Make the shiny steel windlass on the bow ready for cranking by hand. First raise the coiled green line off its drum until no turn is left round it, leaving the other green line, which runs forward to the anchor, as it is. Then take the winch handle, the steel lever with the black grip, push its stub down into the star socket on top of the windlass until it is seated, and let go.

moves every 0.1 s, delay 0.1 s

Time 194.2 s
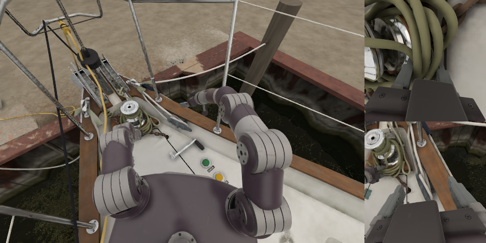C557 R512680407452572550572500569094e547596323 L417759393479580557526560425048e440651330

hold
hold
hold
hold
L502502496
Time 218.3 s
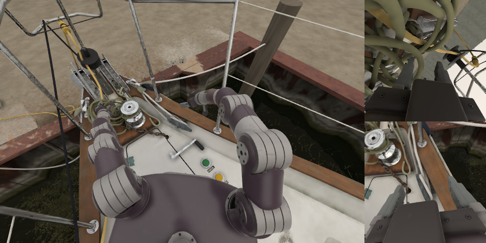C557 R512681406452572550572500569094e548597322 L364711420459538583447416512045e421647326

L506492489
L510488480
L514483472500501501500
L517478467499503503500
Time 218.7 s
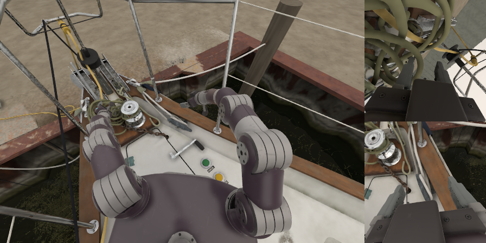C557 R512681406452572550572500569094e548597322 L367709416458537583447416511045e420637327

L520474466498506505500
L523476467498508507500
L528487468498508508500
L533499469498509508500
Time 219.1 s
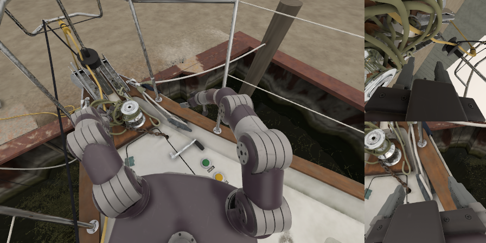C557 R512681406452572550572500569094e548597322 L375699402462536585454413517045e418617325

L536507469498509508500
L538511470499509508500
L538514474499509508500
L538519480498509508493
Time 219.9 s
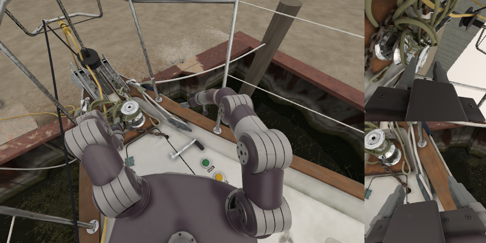C557 R512681406452572550572500569094e548598323 L404711384475534591481407530038e424622323

L523528508499507506500
L517519506499505504500
L509509502
L503501501500501501500
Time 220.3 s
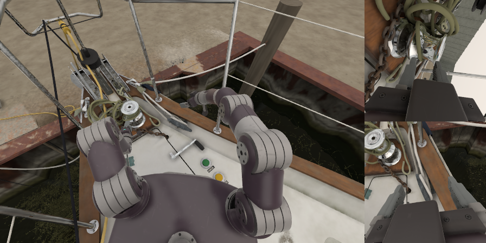C557 R512681406452572550572500569094e548597322 L413723387481534592492406533038e429635324

hold
hold
L496502503498502498494
L492505509496504495500
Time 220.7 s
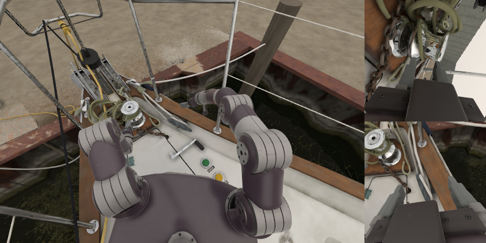C557 R512681406452572550572500569094e548598322 L414724387482535592493406534036e430635324

L488508514493506492500
L485510517491508490500
L484511517490509489500
L484511517490509489495
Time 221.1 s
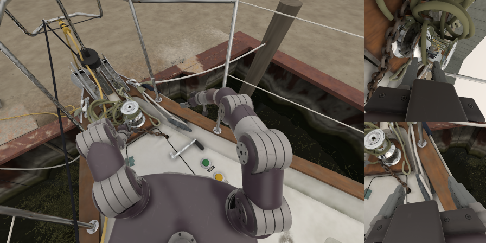C557 R512681406452572550572500569094e548598322 L408728394496545589486411544032e424636324

L488510516493506492500
L493510517495504496500
L498510517
L501508516
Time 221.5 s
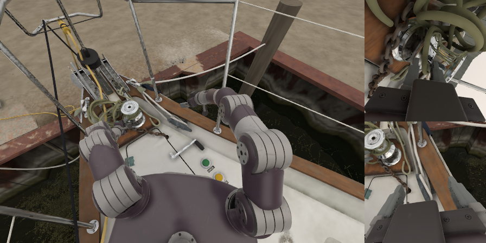C557 R512681406452572550572500569094e548597322 L404733401508553584481418553027e420641324

L502506511
L502502507
L502500503
hold
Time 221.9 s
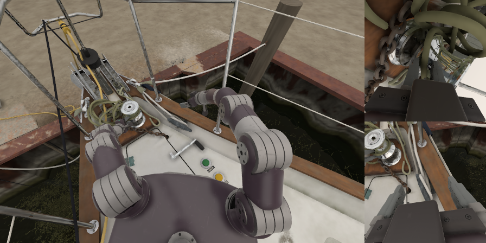C557 R512681406452572550572500569094e548597322 L404736406508553584481418554027e422648324

hold
L501498500500500499473
hold
hold
hold
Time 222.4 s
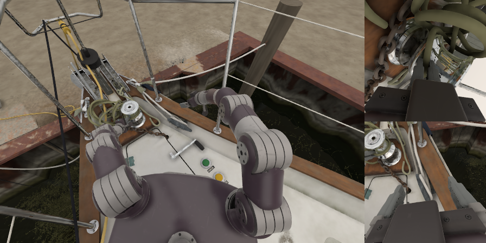C557 R512681406452572550572500569094e548597322 L404736406508553584480418554012e422648324

hold
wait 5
L503495496
L506492493501499501500
L509490493503497503500
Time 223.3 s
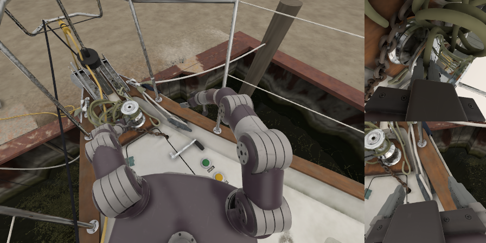C557 R512681406452572550572500569094e548597322 L405736405508553584480418554012e422647324

L513491495505494504500
L516492498508490506500
L518493500510488509500
L518494500511487510500
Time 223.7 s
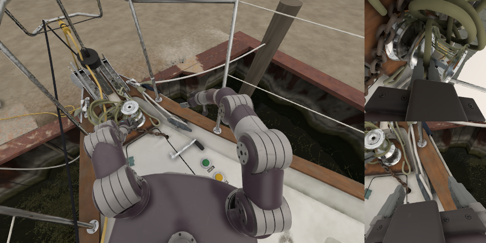C557 R512681406452572550572500569094e548598322 L410733404495546589481412544012e427642326

L518494501511486510500
L518494500511486509500
L518492500511487509500
L517486502511488509500
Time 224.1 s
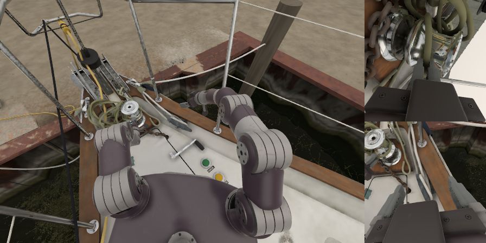C557 R512681406452572550572500569094e548597322 L417730404472531591487405528012e440647328

L516480504511488508500
L514471507510489506500
L511464510510490505500
L508461514509492504500
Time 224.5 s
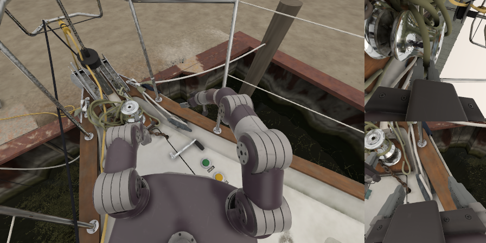C557 R512681406452572550572500569094e548597322 L423722406454514588494401513012e452649329

L504462517508494504500
L499464521
L494467525503500501500
L488474528501502500500
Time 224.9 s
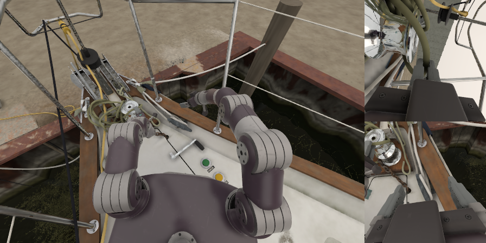C557 R512681406452572550572500569094e548597322 L423708413447505585498400505012e457643333

L483482529499503499500
L476488526497503498500
L470492522497504498500
L464495515497505498500
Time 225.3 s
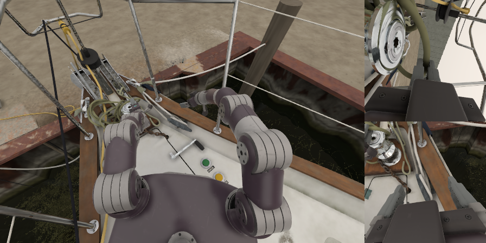C557 R512681406452572550572500569094e548597322 L414701425450508586496400507012e452640335

L459496508498505498500
L455496500498504495500
L453498493498503492500
L453500489498501490500
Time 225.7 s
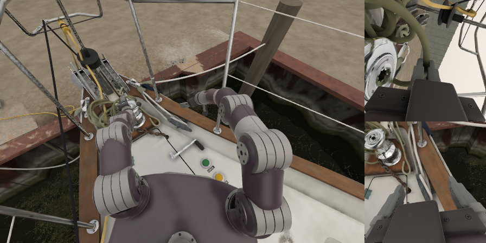C557 R512681406452572550572500569094e548597322 L397700427456513589491401510012e440640334

L455506487498499488500
L459511486498497486500
L462515484498495483500
L464517483498494482500
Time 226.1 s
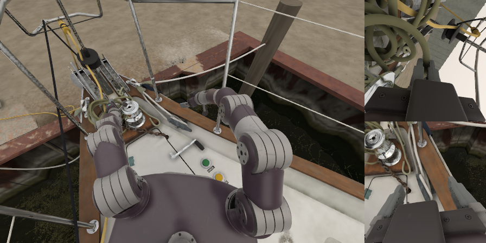C557 R512681406452572550572500569094e548597322 L379704422458524587472405512012e428640330

L466517484498494483500
L471514486498495485500
L479511489498496489500
L489505493499498494500
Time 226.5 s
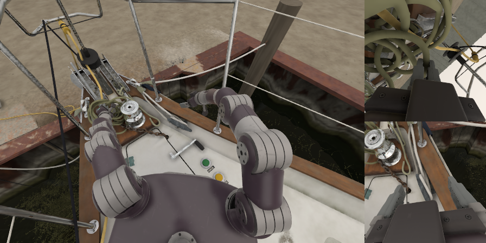C557 R512681406452572550572500569094e548597322 L366711417458535584450414511012e421644326

L497502496
hold
hold
L501498499
